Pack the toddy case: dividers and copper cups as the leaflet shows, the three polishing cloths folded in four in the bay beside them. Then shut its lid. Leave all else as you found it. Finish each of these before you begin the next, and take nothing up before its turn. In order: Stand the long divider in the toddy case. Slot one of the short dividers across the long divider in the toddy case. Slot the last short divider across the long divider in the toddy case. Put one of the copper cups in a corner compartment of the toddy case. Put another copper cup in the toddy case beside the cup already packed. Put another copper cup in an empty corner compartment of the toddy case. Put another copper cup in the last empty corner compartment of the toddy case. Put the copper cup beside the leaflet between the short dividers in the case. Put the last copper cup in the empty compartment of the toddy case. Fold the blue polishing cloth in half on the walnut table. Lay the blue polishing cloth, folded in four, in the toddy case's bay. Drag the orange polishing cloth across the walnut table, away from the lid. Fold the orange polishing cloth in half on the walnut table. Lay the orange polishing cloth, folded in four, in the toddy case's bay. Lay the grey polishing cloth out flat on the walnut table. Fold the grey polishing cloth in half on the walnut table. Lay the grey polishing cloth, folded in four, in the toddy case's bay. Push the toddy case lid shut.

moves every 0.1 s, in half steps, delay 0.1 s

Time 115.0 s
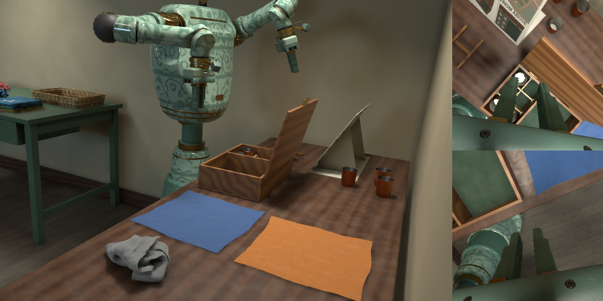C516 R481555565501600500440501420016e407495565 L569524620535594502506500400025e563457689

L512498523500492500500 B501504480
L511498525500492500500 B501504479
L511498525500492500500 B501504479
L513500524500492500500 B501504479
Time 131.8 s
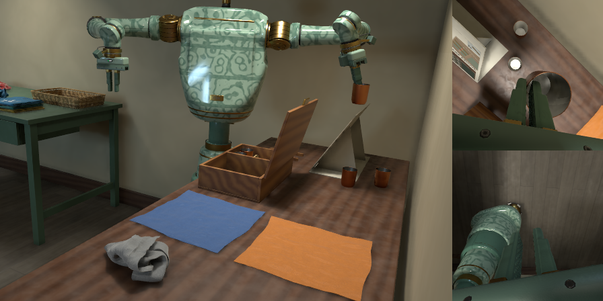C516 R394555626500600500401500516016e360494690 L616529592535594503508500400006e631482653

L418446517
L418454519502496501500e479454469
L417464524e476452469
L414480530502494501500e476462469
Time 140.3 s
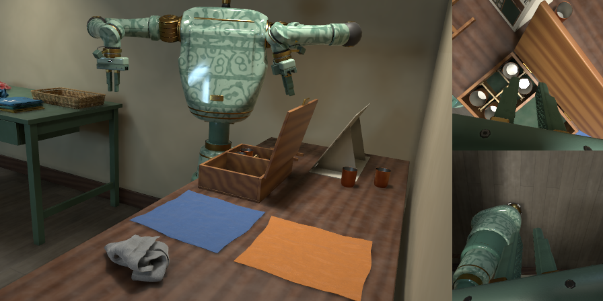C516 R394555626500600500401500516016e360494690 L566540610532595506519500402023e618483630

L560456475500506500500
L574472466500506503500
L583482461500506503500
L586488458499508502500
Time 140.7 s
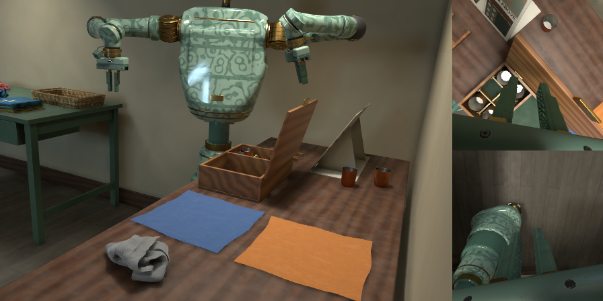C516 R394555626500600500401500516016e360494690 L579532604530595505515501401026e625480641

L585498459497508500500
L581508461498506499500
L575526464500504500500
L570544467
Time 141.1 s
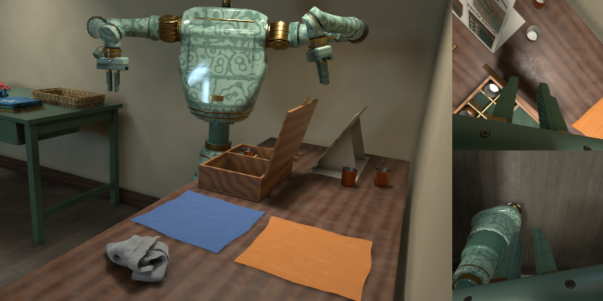C516 R394555626500600500401500516016e360494690 L596532596529595504510501401026e629483648

L566562472
L560570475
L559574477
L559576477e503514500
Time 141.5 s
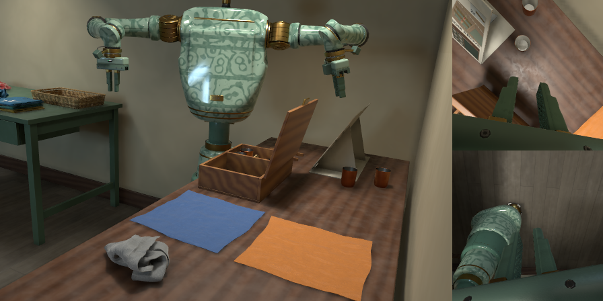C516 R394555626500600500401500516016e360494690 L609545590529596504510501400026e630487650

L558576475e500510497
L555578479e498512493
L546582486e496516492
L536584494
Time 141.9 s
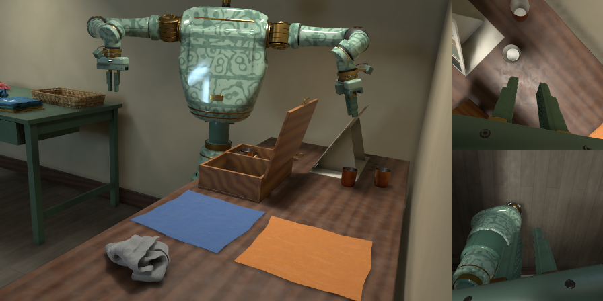C516 R394555626500600500401500516016e360495690 L620561586529596504510501400026e630490649

L525588505
L515594513
L510596516
L509594518
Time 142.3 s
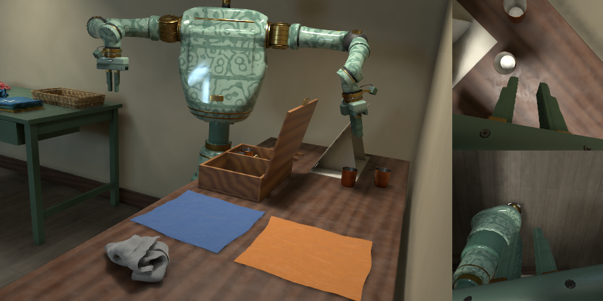C516 R394555626500600500401500516016e360494690 L625579587529596504510501400026e628495646

L509584518
L505570515
L504550514
L502532510
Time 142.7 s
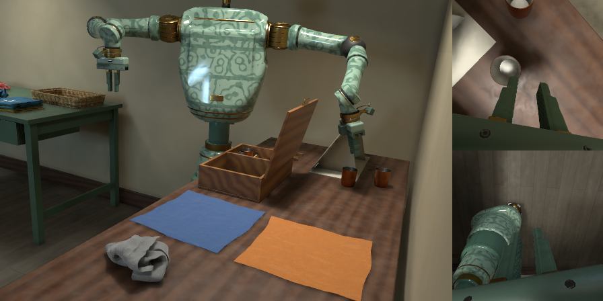C516 R394555626500600500401500516016e360494690 L627596590529596504510501400026e627500644

L502516504498500499500
hold
hold
hold
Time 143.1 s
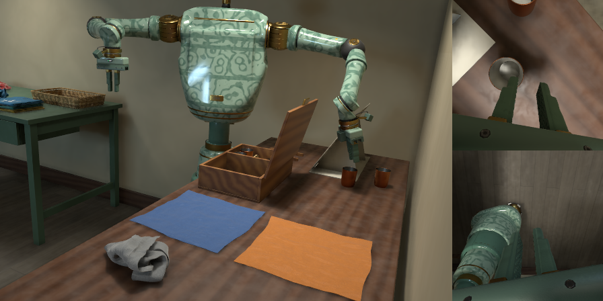C516 R394555626500600500401500516016e360494690 L627599591530595503509500400026e626500643

L502508504
L502520507
L505534510
L505544510499502502500e490512487
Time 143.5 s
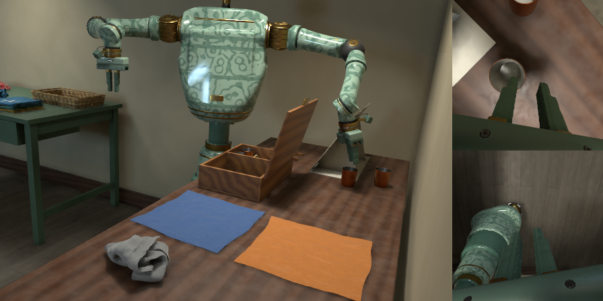C516 R394555626500600500401500516016e360494690 L627602592530595503510500400026e626501643

L504548508
L502546504
L500538503
L500524500
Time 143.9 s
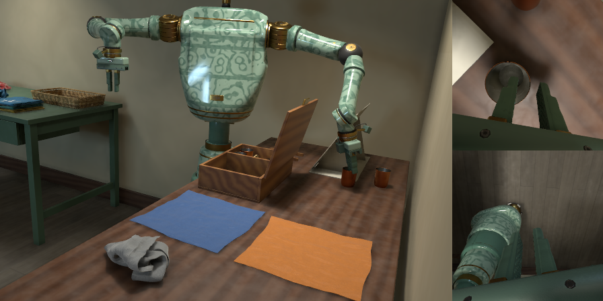C516 R394555626500600500401500516016e360494690 L628612593529596502509500400026e623506639

L500512500
hold
hold
hold
L500498500500500500495
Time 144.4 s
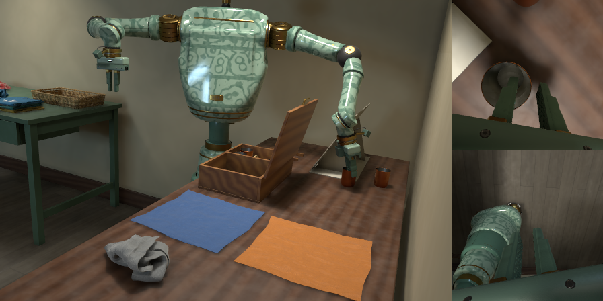C516 R394555626500600500401500516016e360494690 L628614593529596502509500400026e623507639

hold
L500498500500500500495
hold
L500500500500500500495
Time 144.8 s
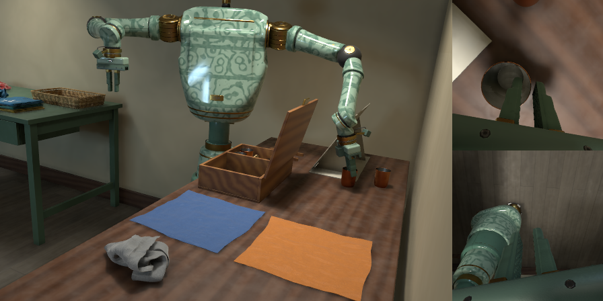C516 R394555626500600500401500516016e360494690 L628614593529596502509500400016e623507639

hold
L499500502500500500497
hold
L500500500500500500497
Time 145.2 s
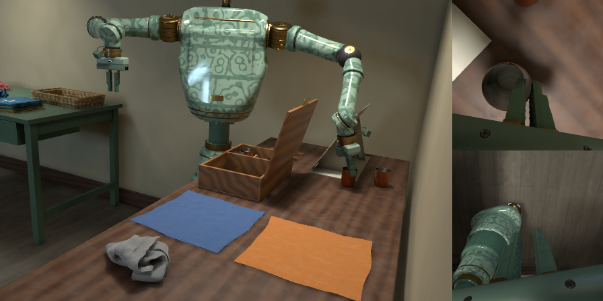C516 R394555626500600500401500516016e360494690 L628614593529596502509500400007e623507639

hold
hold
L500500500500500500505
hold
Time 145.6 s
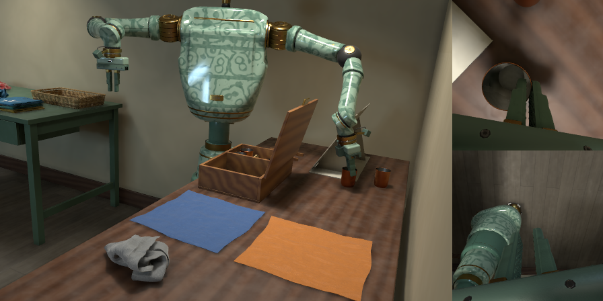C516 R394555626500600500401500516016e360494690 L628614594529596503509501400006e622507639

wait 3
L501486498
L501468498
L500444497
L497428495
